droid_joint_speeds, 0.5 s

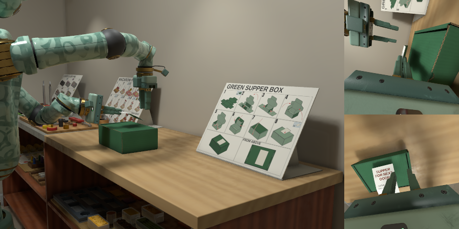R joints 112 10 -105 58 138 -103 77, 615 -81 174, 0 1 -100, 2 -100 -1, 30. L joints 51 15 -75 117 -1 -97 9, 528 -19 151, 97 -18 -17, -17 3 -99, 0. Torso joints 268. Base. Camera -57 -1313 327, 54 83 -13, 84 -54 0

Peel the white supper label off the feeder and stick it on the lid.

[-0.13, -0.23, 0.00, -0.22, -0.09, 0.08, -0.02, 0.73, 0.00, -0.01, -0.09, -0.10, -0.08, 0.04, 0.10, 1.00, -0.001, 0.000, 0.000, 0.000]
